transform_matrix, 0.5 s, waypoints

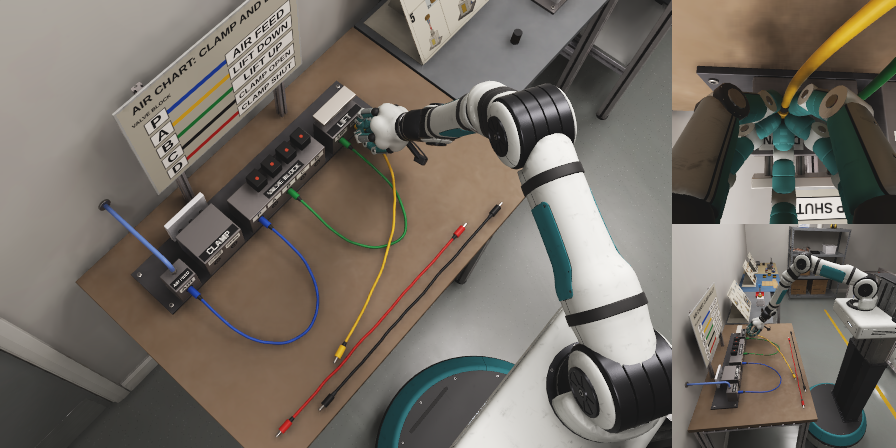R 713 -265 906, 66 6 -75, 54 64 54, 7, tips 0 -15 147, 15 -2 146, 6 6 144, -6 8 144, -9 -5 145. Base. Camera 240 367 2264, 25 -28 -93, -75 -66 0
matrix: -0.514 0.544 0.663 0.713 0.764 0.642 0.065 -0.265 -0.390 0.540 -0.746 0.906; gripper: 0.007; thumb: 0.000 -0.015 0.147; index: 0.015 -0.002 0.146; middle: 0.006 0.006 0.144; ring: -0.006 0.008 0.144; little: -0.009 -0.005 0.145
base: 0.000 0.000 0.000

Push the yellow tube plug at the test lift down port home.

matrix: -0.514 0.538 0.668 0.715 0.762 0.644 0.068 -0.264 -0.394 0.544 -0.741 0.905; gripper: 0.000; thumb: 0.000 -0.007 0.143; index: 0.006 -0.001 0.141; middle: 0.003 0.003 0.142; ring: -0.003 0.004 0.142; little: -0.005 -0.002 0.143
